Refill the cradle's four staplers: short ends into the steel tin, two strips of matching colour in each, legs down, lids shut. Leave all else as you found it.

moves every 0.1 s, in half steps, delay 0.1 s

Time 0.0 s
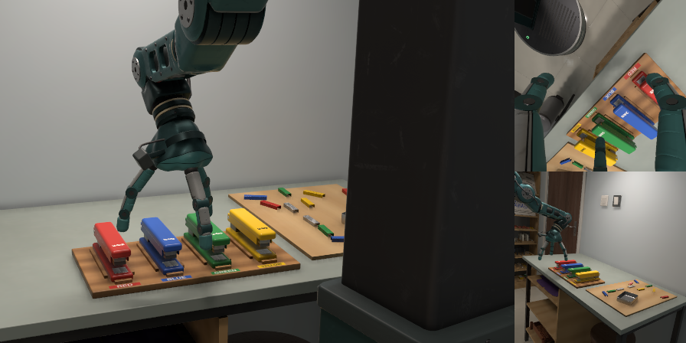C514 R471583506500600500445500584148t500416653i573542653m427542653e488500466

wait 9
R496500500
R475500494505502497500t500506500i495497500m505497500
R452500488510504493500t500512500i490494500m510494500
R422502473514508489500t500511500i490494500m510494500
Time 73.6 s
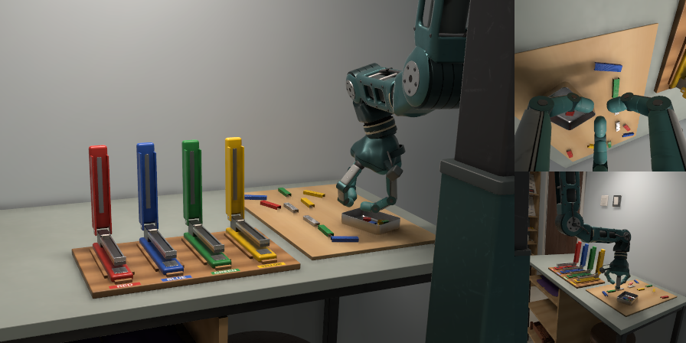C514 R548597579464592515413462530022t500481636i517510636m483510636e568526513

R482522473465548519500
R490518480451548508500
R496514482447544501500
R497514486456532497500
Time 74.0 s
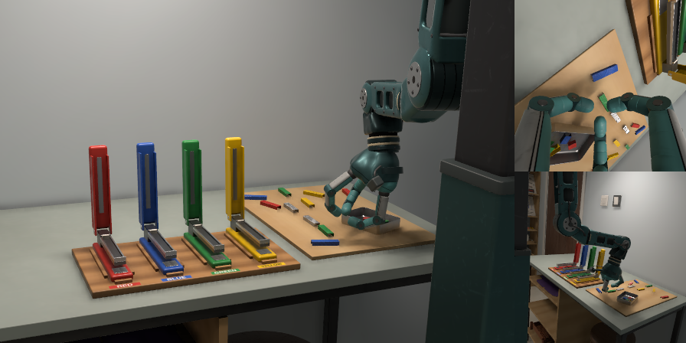C514 R543601572454588511436459565022t500481636i517510636m483510636e568526514

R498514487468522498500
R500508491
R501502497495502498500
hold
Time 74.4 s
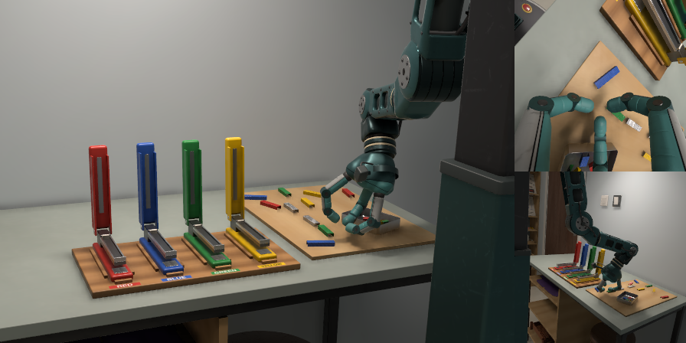C514 R542604569456590498450477583022t500481636i517510636m483510636e567524524

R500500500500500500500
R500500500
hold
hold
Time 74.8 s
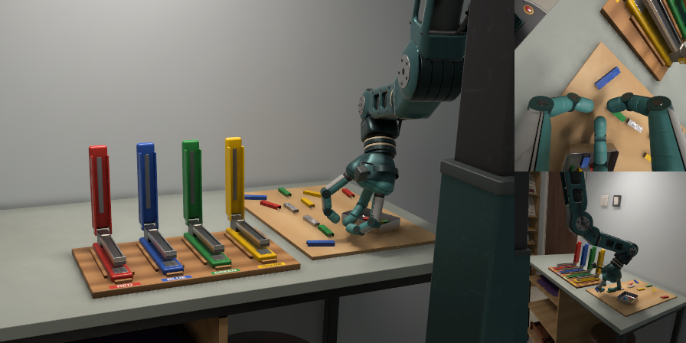C514 R542604569456590497449478583022t500481636i517510636m483510636e567524524

R498494501511496504500
R495488503526492507500
R494484501543488510500
R491482500552484510500
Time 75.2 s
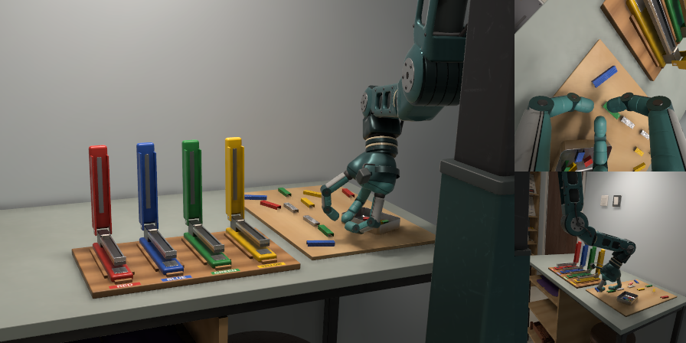C514 R541602570453588507447466578022t500481636i517510636m483510636e568525519

R486474494542486508500
R480470492523490507500
R477478489496498500500
R473494486471506494500
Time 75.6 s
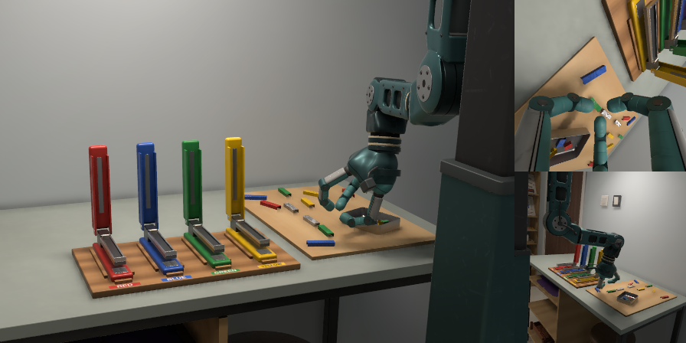C514 R538597569447582523443446562022t500481636i517510636m483510636e570526504

R465508479465512492500
R462518472472512493500
R473532476480508492500
R486540485486504494500
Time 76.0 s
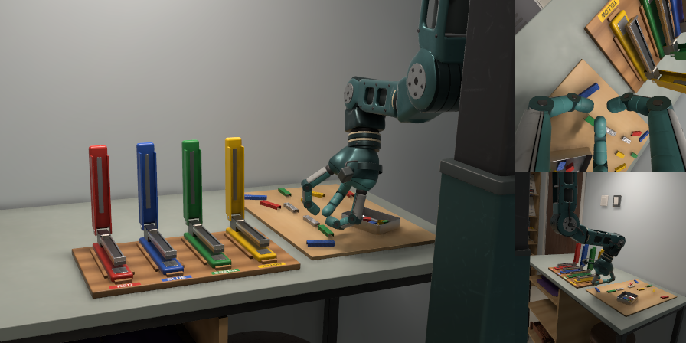C514 R531599564453588509446464576022t500481636i517510636m483510636e568526510

R495526494492502497500
R500510500
hold
hold
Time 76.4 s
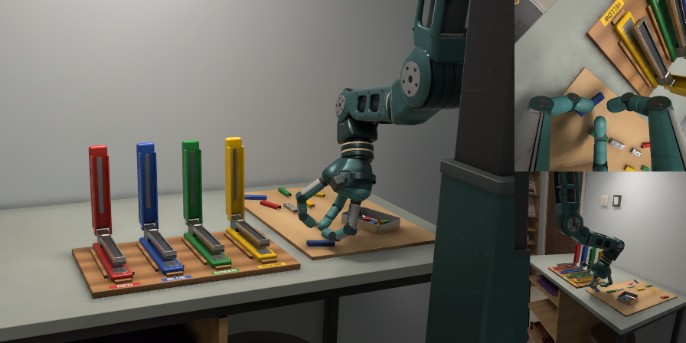C514 R530604562455589505447469579022t500481636i517510636m483510636e567526514

hold
R499510498
R499522498
R500526500
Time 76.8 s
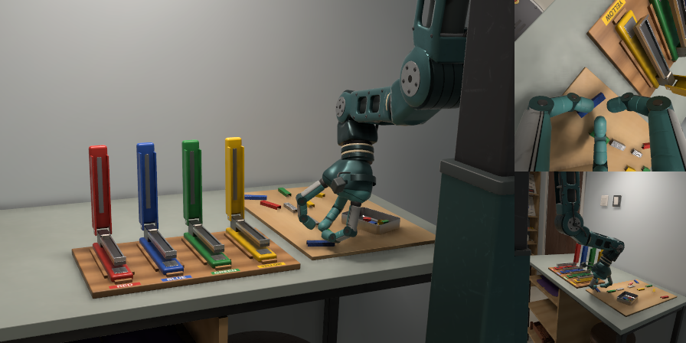C514 R530605562455589505446469579022t500481636i517510636m483510636e567526515

R501522502
R501514502
hold
hold
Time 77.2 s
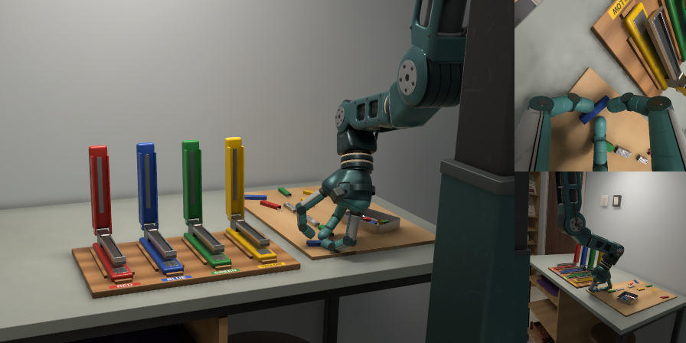C514 R530609562455589505446469579022t500481636i517510636m483510636e566525517

Rt500503500i498499500m502499500
Rt500505500i496498500m504498500
hold
Rt500504500i496498500m504498500
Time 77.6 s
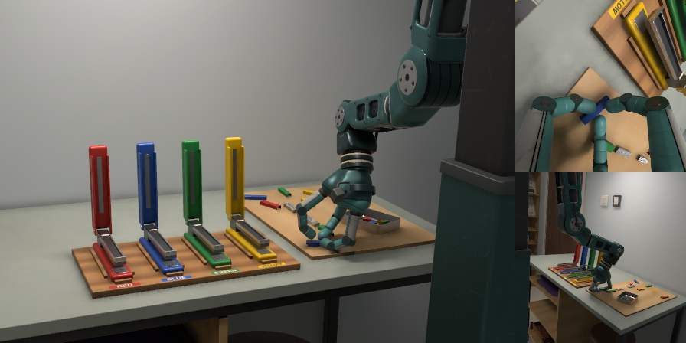C514 R530609562455589505446469579016t500485636i515509636m485508636e566525517

Rt500499500i496498500m501500500
Ri496498500m500500499
Ri496498500
Ri496498500
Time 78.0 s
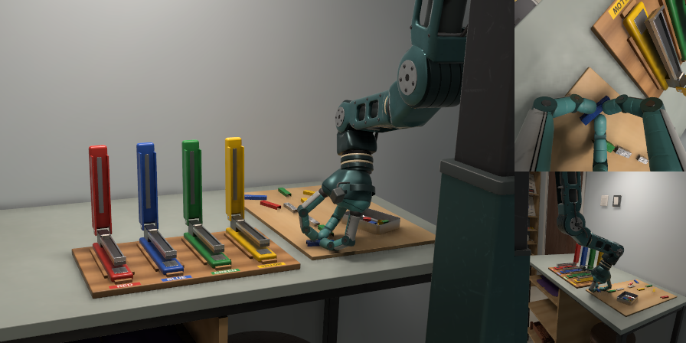C514 R530609562455589505446469579013t500484636i510506636m486508637e566525517

Ri496498500
Ri496497500
Rt500501500i499500499m501500500
Rt500502499i499500498m502499499
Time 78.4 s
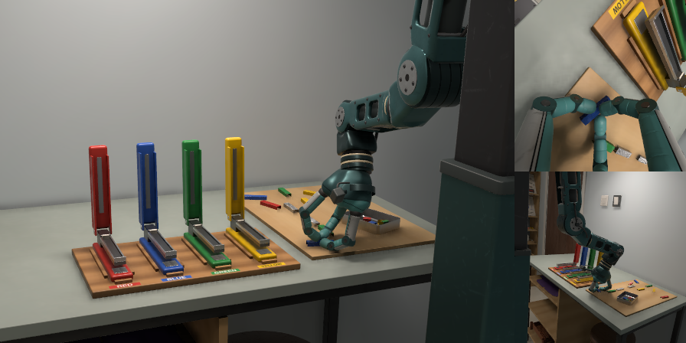C514 R530609562455589505446469579009t500484636i506503637m486508636e566525517

Ri500500499
hold
R500498500
R500492500
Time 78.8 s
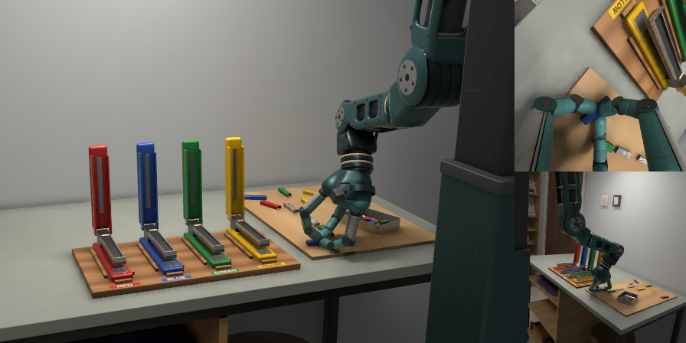C514 R530609562455589505446469579009t500485636i506503635m486508636e566525517

R500484500
R500474500
R500468500
R499478498
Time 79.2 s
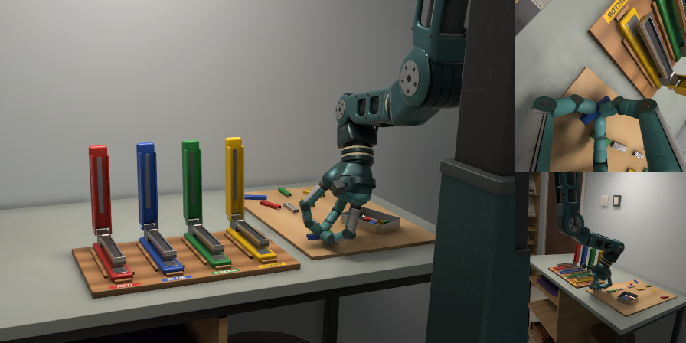C514 R530605563455589505446469579009t500485636i506503635m486508636e567526515

hold
R500500500
hold
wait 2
R488490497506510504500
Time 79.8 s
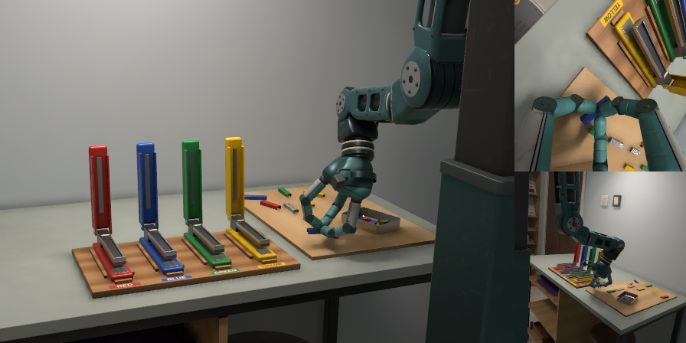C514 R530603562455589505446469579009t500485636i506503635m486508636e567526514

R471480492511522508500
R453474485514536515500
R435472481515548522500
R421468474507556523500
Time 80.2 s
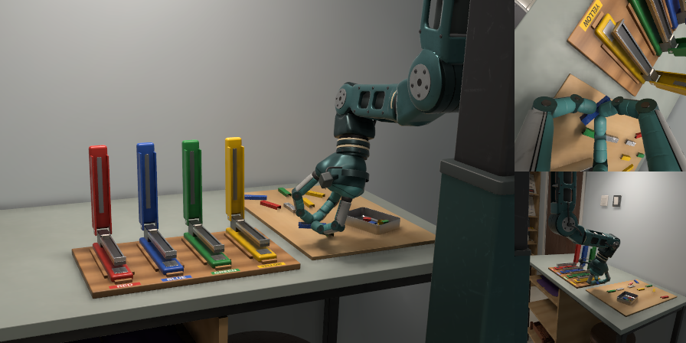C514 R524600561452586518461461583009t500485636i506503635m486508636e569526507

R408462471498558523500
R396464468489554519500
R385474465484546512500
R380484463485540510500
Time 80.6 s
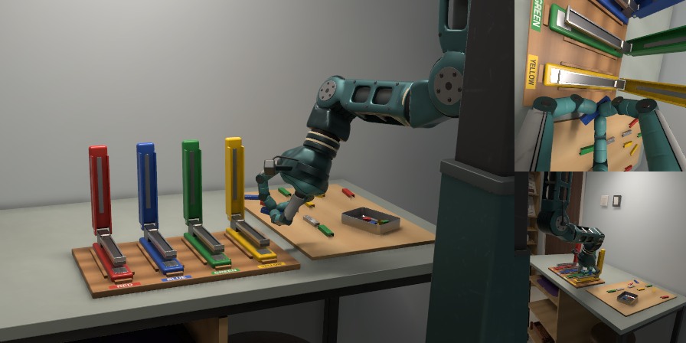C514 R505592556452579538503458591009t500485636i506503635m486508636e575526501

R378492459488540508500
R377500458489544505500
R378508459487548502500
R387514464480550496500
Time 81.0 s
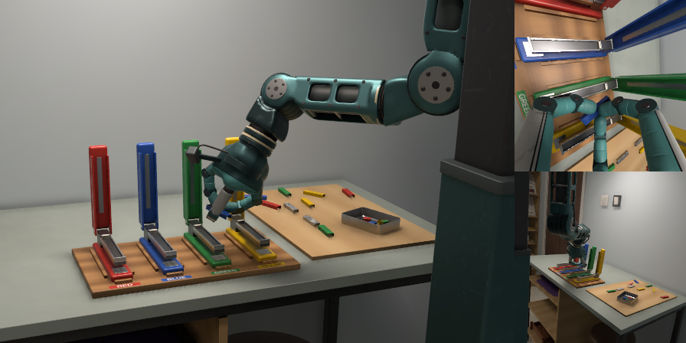C514 R480591548462581545533467588009t500485636i506503635m486508636e566526509

R401518470478546491500
R432526480482534491500
R463532487488522493500
R486524494
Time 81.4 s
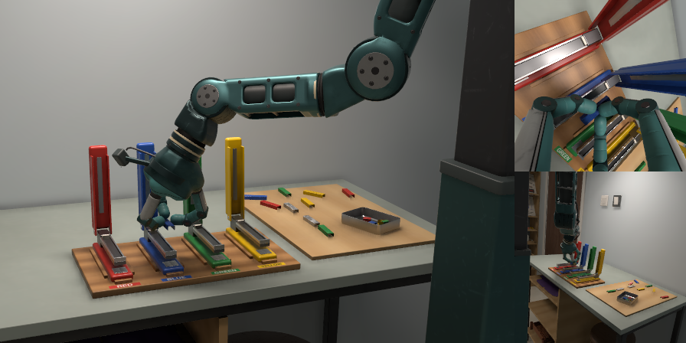C514 R460595542482588543559475577009t500485636i506503635m486508636e543521514

hold
R503500501498500501500
hold
hold
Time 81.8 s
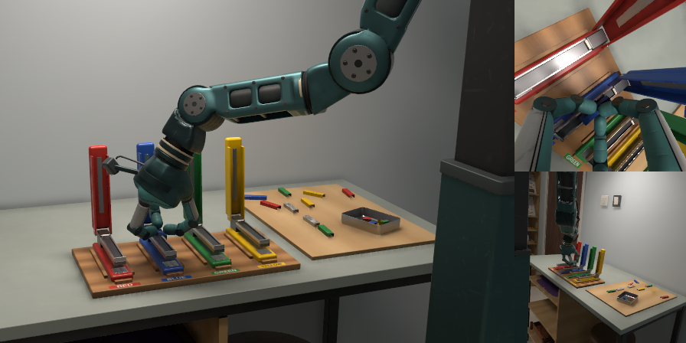C514 R459598541485590541562476574009t500485636i506503635m486508636e538520515

hold
hold
hold
R500506500
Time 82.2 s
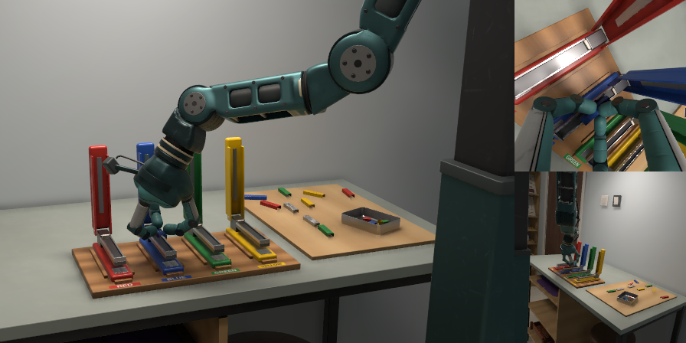C514 R458598541485590541562476575009t500485636i506503635m486508636e538520515

R500512500501500502500
R499512498
R499510498
R501504502
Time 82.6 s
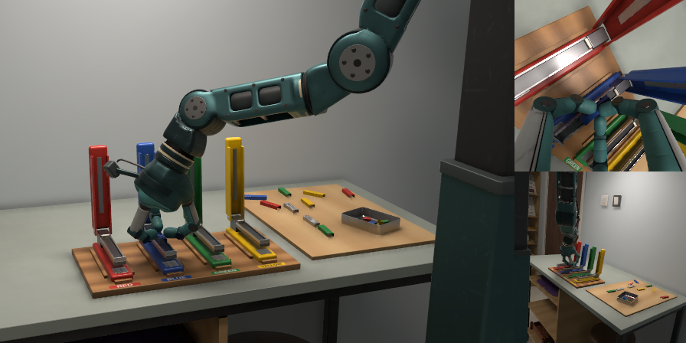C514 R459600541484590541562476574009t500485636i506503635m486508636e538520515

R505502502501500497500
R503504501505500491500
R497504499506500486500
R497502499505500488500
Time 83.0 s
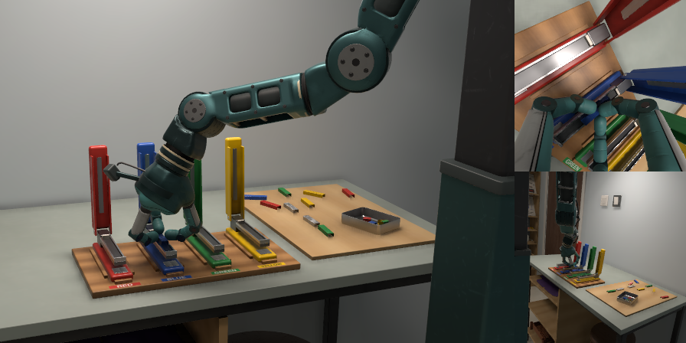C514 R459601541487589543562474574009t500485636i506503635m486508636e537519515

hold
hold
R501500502499500498500
Rt500500501m503499498
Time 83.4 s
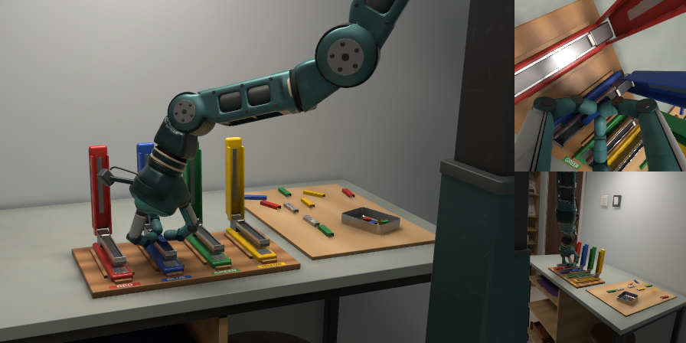C514 R459601541491589545560469573009t500485635i506503635m485508637e533518515

R500502500
hold
hold
Rm503499499
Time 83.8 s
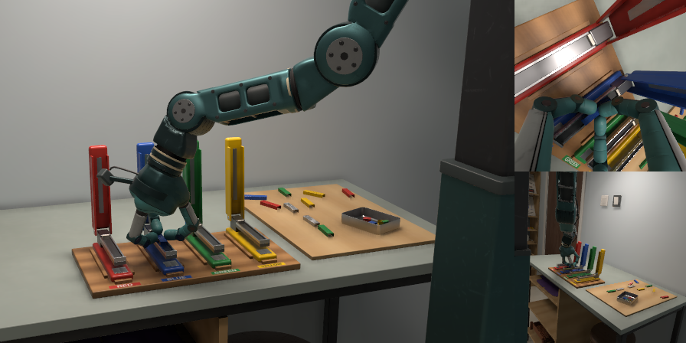C514 R459601541492589545560469574009t500485636i506503635m485508636e533517515

Rm501500500
R500500500t500499500m499500500
Rt500498500i501501500m499501500
Rt500497500i502501500m498501500
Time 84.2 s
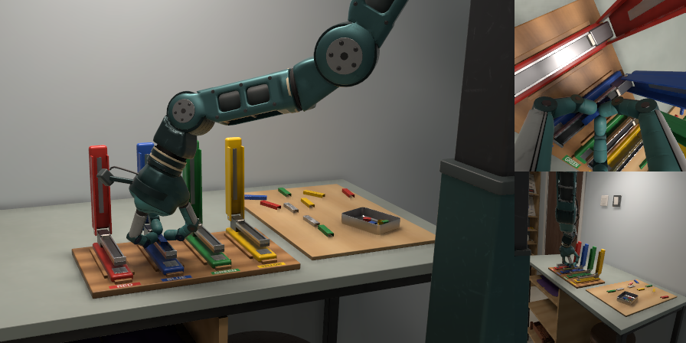C514 R459601541492589544560469574009t500485636i506503635m485509637e533517515

Rt500497500i503502500m497502500
Rt500495500i504502500
hold
Rt500496501m501499500
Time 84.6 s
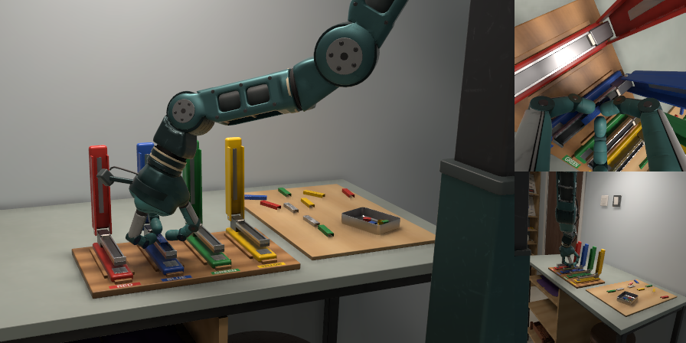C514 R459601541492589545560469574015t500482635i509505635m483510637e533517515

Rt500500501i505503501
Rt500502501i506504501
R501498502t500502500
R503494501
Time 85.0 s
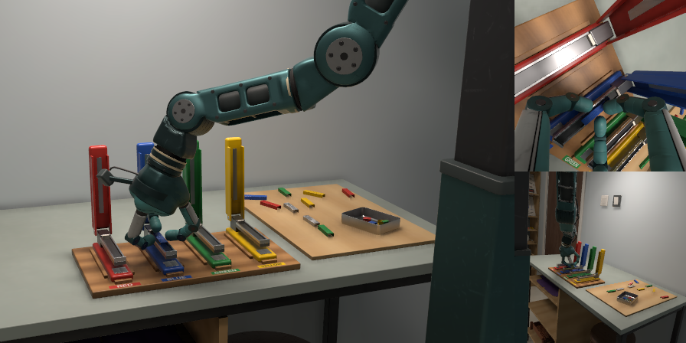C514 R459601541492589545560469574020t500480636i513508636m483510637e533517515

R504480498
R511468499501498502500
R531468509501494506500
R560476522501492511500
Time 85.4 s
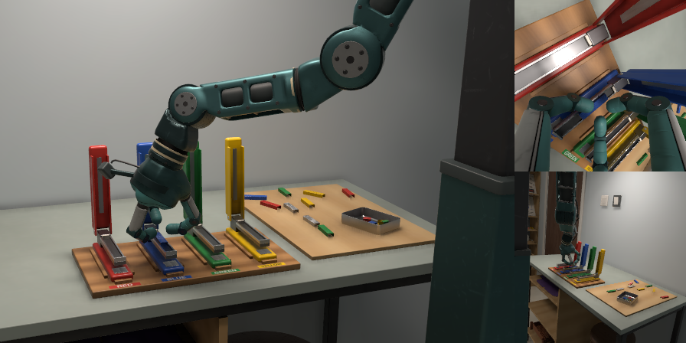C514 R460597541491589545560469574021t500481636i516509636m484509637e536519514

R586486536503490514500
R605492547505492515500
R614496551507496514500
R613498554510502511500
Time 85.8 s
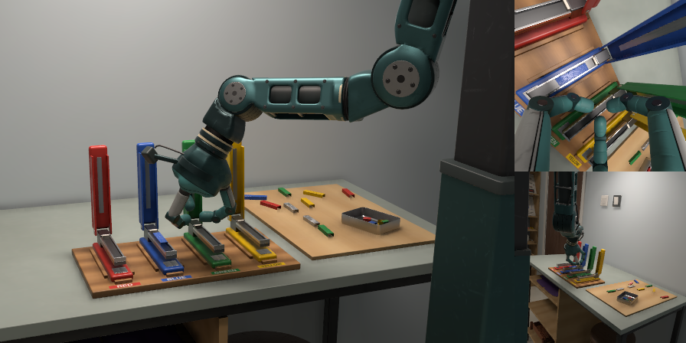C514 R476593548480587545558473577021t500481636i516509636m484509637e558525512

R610502558510506506500
R609502558509510505500
R607504559510514502500
R608506561508514498500
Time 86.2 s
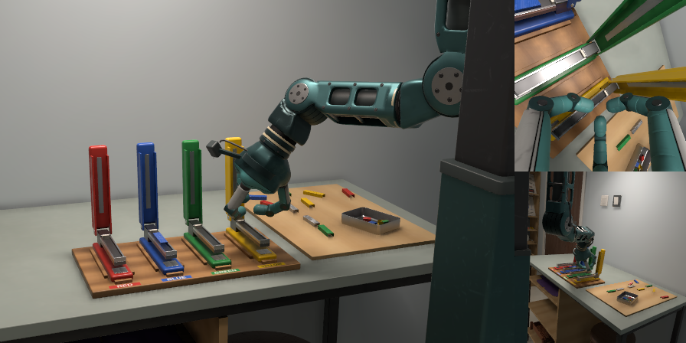C514 R499593560476583550562473574021t500481636i516509636m484509637e574526503

R605512565502514495500
R601520566494514492500
R592526566485510492500
R583532562479506493500
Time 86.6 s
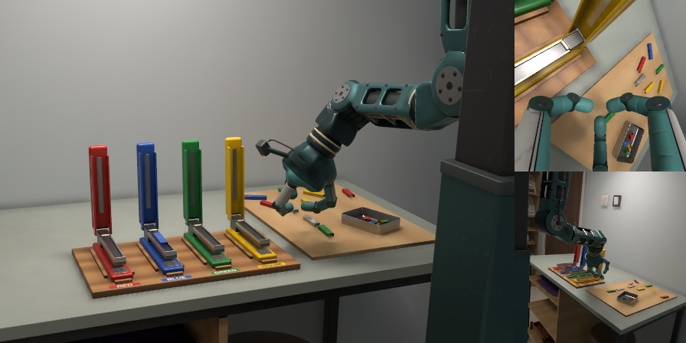C514 R522595573482583553568472568021t500481636i516509636m484509637e574525498

R558538545481504494500
R535540525488502495500
R516526510495502498500
hold
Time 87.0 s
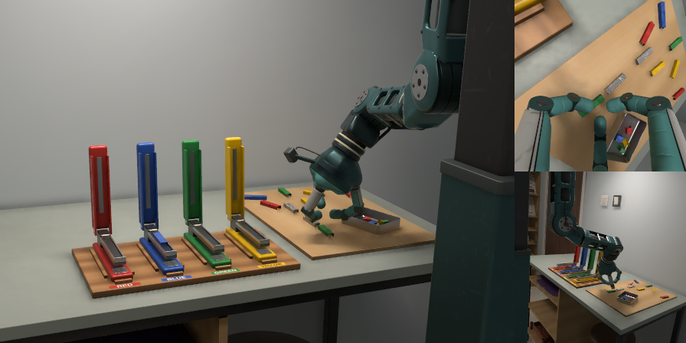C514 R535603582486589543569478569021t500481636i516509636m484509637e569526508

hold
hold
hold
hold
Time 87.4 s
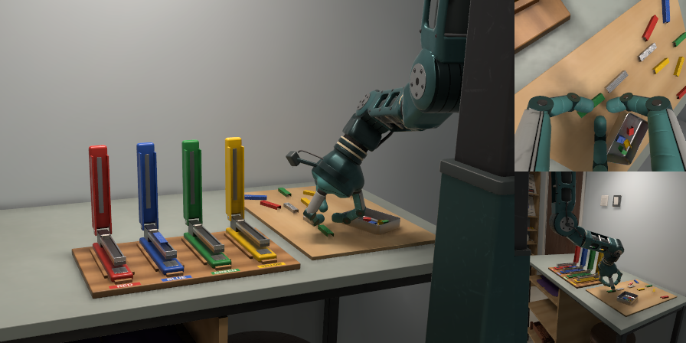C514 R536604582487590542569478569021t500481636i516509636m484509637e569526509

hold
R500512500
R497524499
R497526499
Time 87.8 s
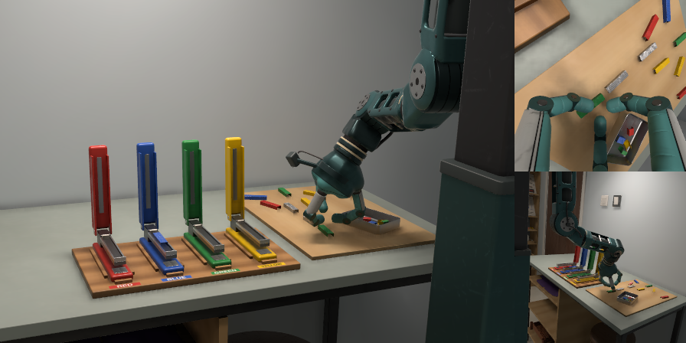C514 R536605582487590542569478569021t500481636i516509636m484509637e569526510

R500522500
R500512500
hold
R500500500
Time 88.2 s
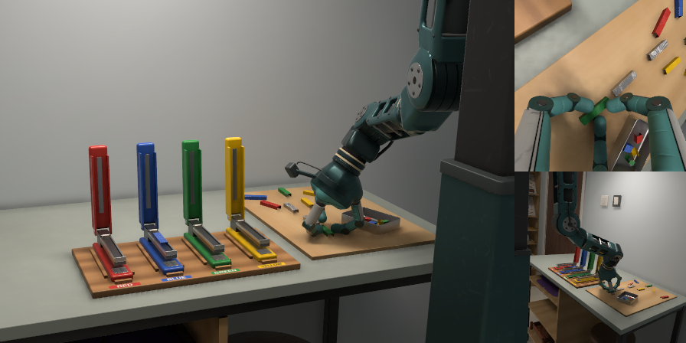C514 R535609582487590542569478569021t500481636i516509636m484509637e568526512

hold
Rt500503500i498499500m502499500
Rt500505500i496498500m504497500
Rt500505500i496498500
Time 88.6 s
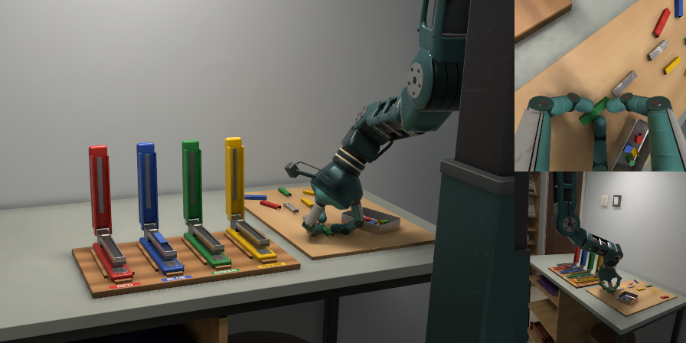C514 R535609582487590542569478569020t500481636i516509636m484509637e568526512

Rt500504500i496498500m504497500
Rt500499500i496498500m501500500
Ri496498500
Ri496497500
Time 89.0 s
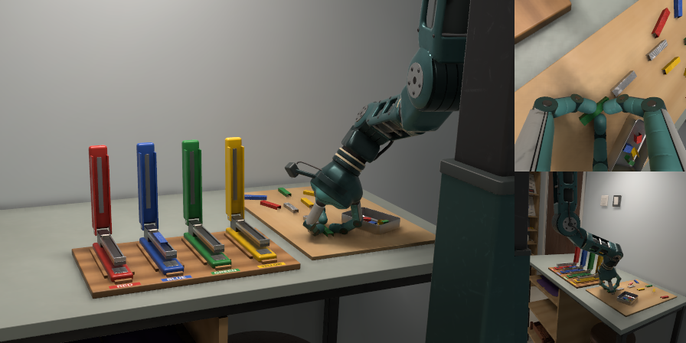C514 R535609582487590542569478569013t500485637i511507636m486508638e568526512

Ri496497500m500500499
Ri496497500
Rt500501499i499500499m501499499
R500498500t500502499i499500498m503498498
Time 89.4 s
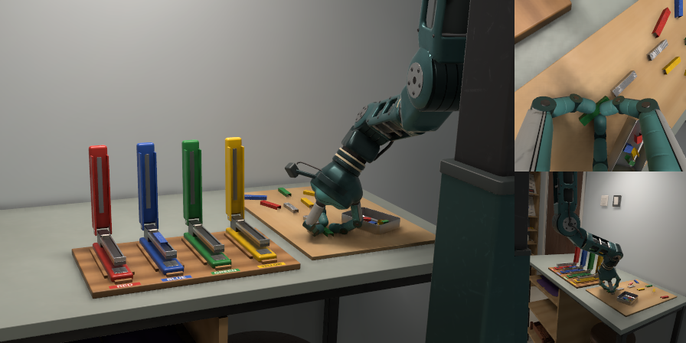C514 R535609582487590542569478569009t500484636i506504637m487508637e568526512

R500492500i500500499m503498499
R500484500
R500474500
R500470500
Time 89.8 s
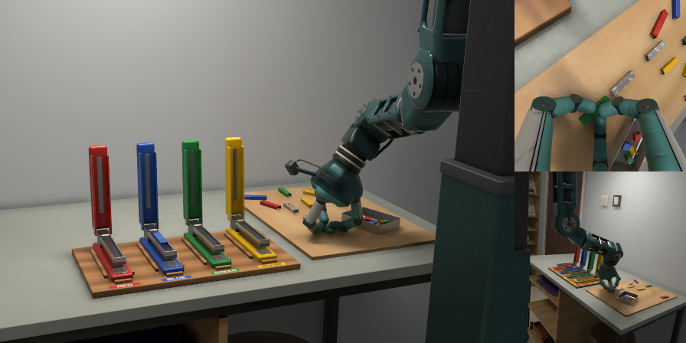C514 R535608582487590542570478568009t500484637i506503635m487507637e569526511

R500480500
R500492500
hold
hold
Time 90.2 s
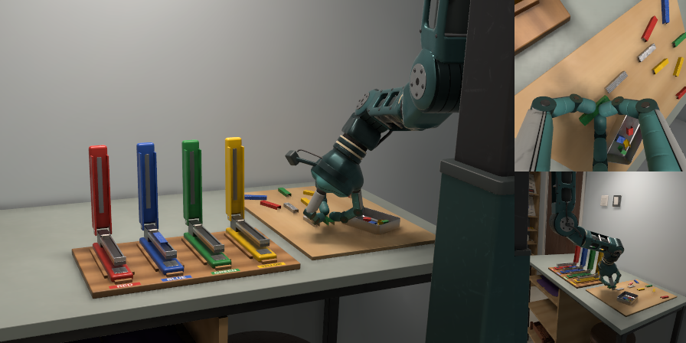C514 R535603582487590542569478569009t500484637i506503635m487507637e569526509

R488486493502500499500
R469470482507500501500
R443464465513498505500
R422466449515498508500
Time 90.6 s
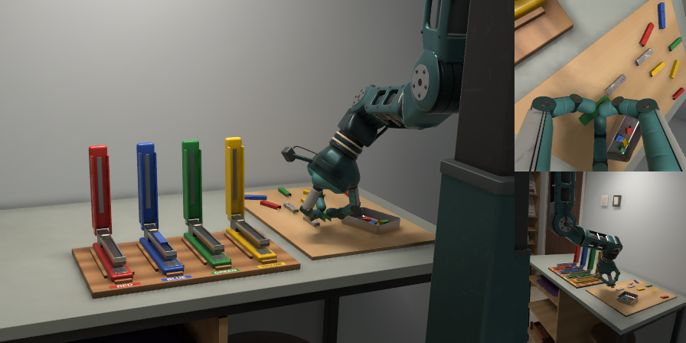C514 R532600581487589544569477568009t500484637i506503635m487507637e570526506

R409468440512498510500
R403472438508498512500
R400478435506494513500
R401482433503488512500
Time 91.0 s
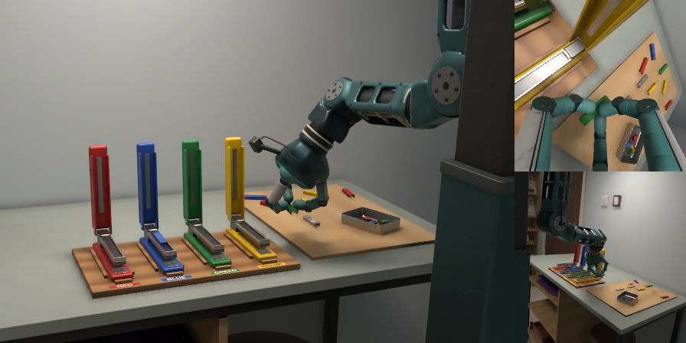C514 R514593569481584551570475567009t500484637i506503635m487507637e575526500

R401490433499486507500
R398500436495486504500
R402510450487494500500
R412518465478502495500
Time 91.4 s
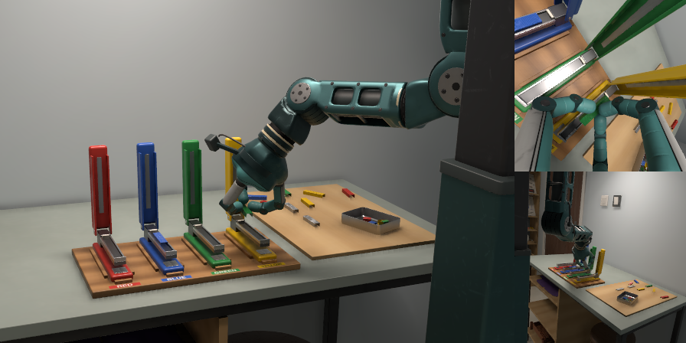C514 R492591555473582550566478572009t500484637i506503635m487507637e574526504

R438528481479504494500
R465534492487504495500
R488524499492502497500
hold
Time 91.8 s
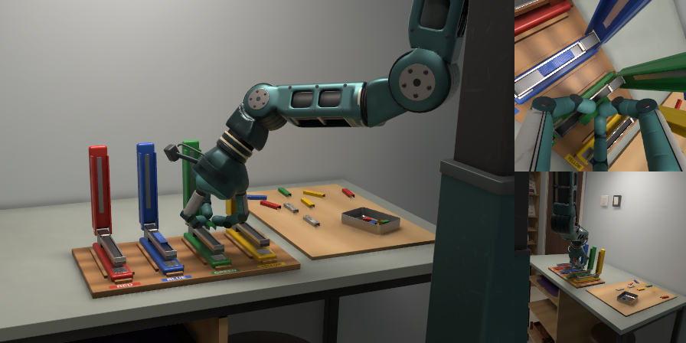C514 R479597550478589540567484573009t500484637i506503635m487507637e561525511

R502500499
hold
hold
hold
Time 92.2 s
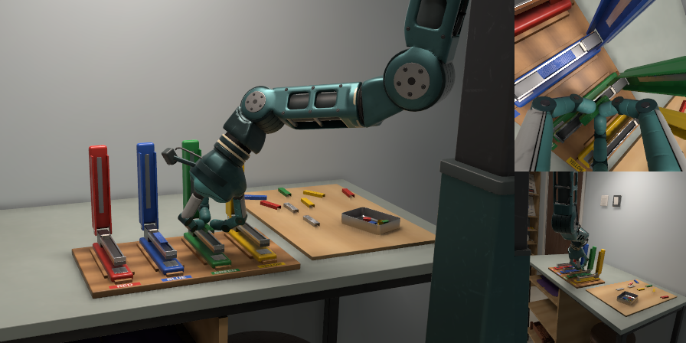C514 R478598550478589539567485573009t500484637i506503635m487507637e560525512

hold
R502506499
R502512499
R499512498
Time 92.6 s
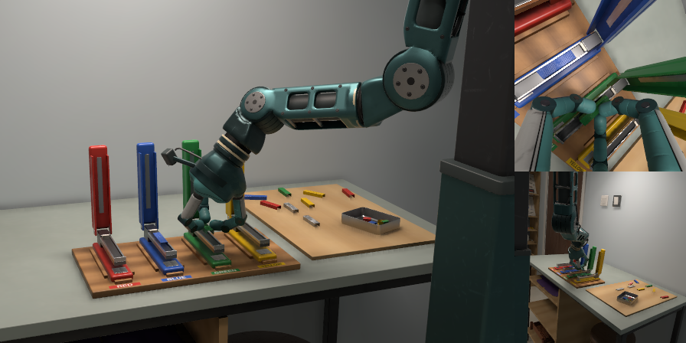C514 R478599550478590539567485573009t500484637i506503635m487507637e560525512

R498510501
R501506502
R504502503
R503502501505500491500
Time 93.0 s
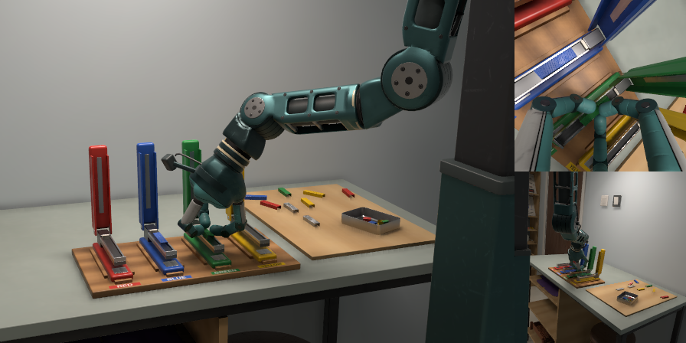C514 R478601550478589539567485573009t500484636i506503635m487507637e559525512

R499502498507500483500
hold
hold
hold
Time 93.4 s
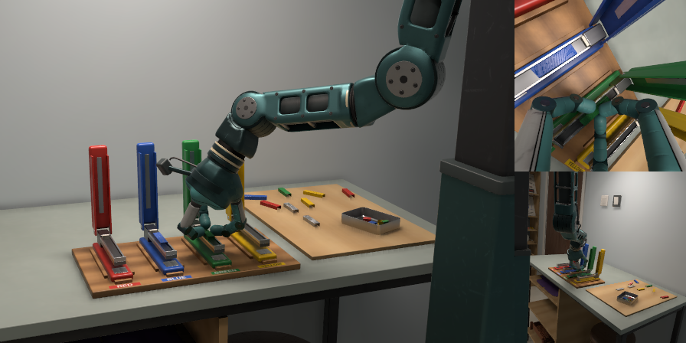C514 R479601550484590542565478572009t500484637i506503635m487507637e556525513

hold
hold
Rt500501500m501499499
Rt500500501m501500500
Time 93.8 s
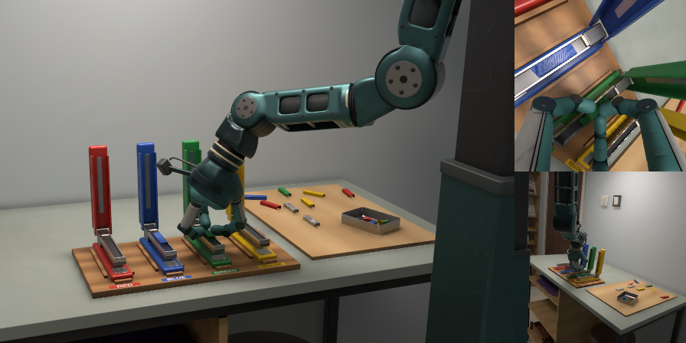C514 R479601550484590542566478572009t500484637i506503635m487507637e556525513

R500498500t500499500i501501500m499501500
R500494500t500498500i502501500m498501500
R502476499t500497500i503502500m497502500
R508454498t500496500i509505501m497502500
